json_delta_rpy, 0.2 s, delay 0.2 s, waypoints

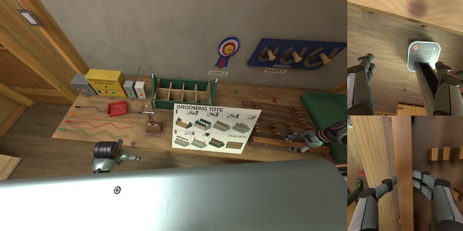R 281 -717 40, 7 16 -98, 98 -22 3, 29, tips 0 -24 146, 12 22 147, -12 22 147. L 251 254 29, 0 0 -100, 0 -100 0, 126, tips 0 75 145, 12 -74 147, -12 -74 147. Base. Camera 118 -7 742, 50 -3 -87, -6 -100 0

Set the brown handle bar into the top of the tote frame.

{"right": {"position": {"x": -0.4, "y": 1.7, "z": 2.1}, "rotation": {"roll": -0.1, "pitch": 0.3, "yaw": 0.0}, "grip": 0.09, "thumb": {"thumb_x": 0.0, "thumb_y": 23.7, "thumb_z": -9.7}, "index": {"index_x": 0.0, "index_y": -16.9, "index_z": -6.1}, "middle": {"middle_x": 0.0, "middle_y": -18.4, "middle_z": -7.0}}, "left": {"position": {"x": 0.1, "y": -0.6, "z": 0.1}, "rotation": {"roll": -0.4, "pitch": -0.1, "yaw": 0.0}}, "base": {"forward": -0.2, "left": 0.6, "turn_left": 0.0}}
